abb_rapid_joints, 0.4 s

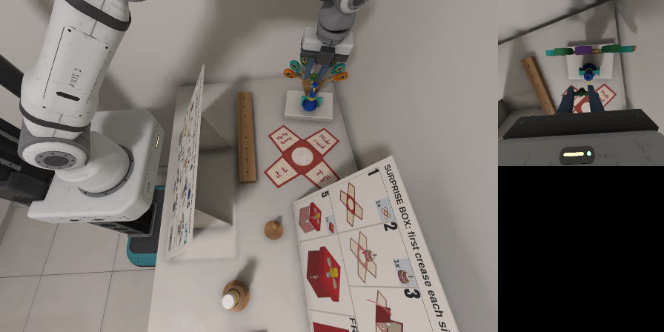R joints -18 43 73 8 69 -66, 656 221 179, -10 10 -99, 98 -15 -11, 26. Torso joints 485. Camera 504 -273 636, -6 44 -90, 100 -1 -7
MoveAbsJ [-17.9,42.6,72.6,7.6,68.7,-66.4], vmax, fine, tool0;
g_MoveTo 25.7;
Set_torso [485.1];

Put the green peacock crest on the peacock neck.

MoveAbsJ [-18.5,45.6,68.7,8.3,69.1,-64.0], vmax, fine, tool0;
g_MoveTo 21.4;
